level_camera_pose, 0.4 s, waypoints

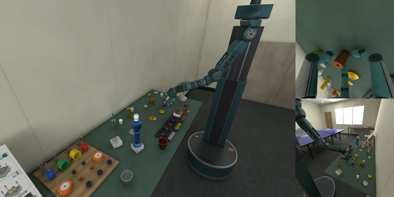R 174 665 1162, -46 89 1, 43 23 -87, 47, tips 0 -32 153, 27 16 153, -28 16 153. Base. Camera 697, 0 47 88, 100 -1 0
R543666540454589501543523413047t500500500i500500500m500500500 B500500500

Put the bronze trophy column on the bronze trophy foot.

R543666540453588500543524413031t500508500i493496499m507496499 B499500500
